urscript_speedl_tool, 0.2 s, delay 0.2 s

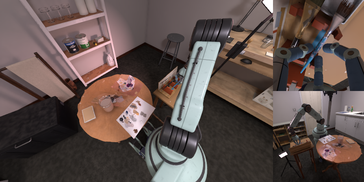R 382 623 533, -10 99 -10, 70 0 -72, 22, tips 0 -20 147, 16 9 146, -16 9 147. Base. Head -45 55. Camera 665, 0 82 57, 100 0 0

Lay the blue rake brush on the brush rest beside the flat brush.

speedl(in_tool([-0.008, 0.003, -0.130, 0.00, 0.03, 0.00]), a=5)
rq_move(185)
set_thumb([0.000, -0.062, 0.000])
set_index([0.054, 0.030, -0.001])
set_middle([-0.050, 0.029, -0.001])
set_base([0.000, 0.000, 0.00])
set_head([0.00, 0.00])
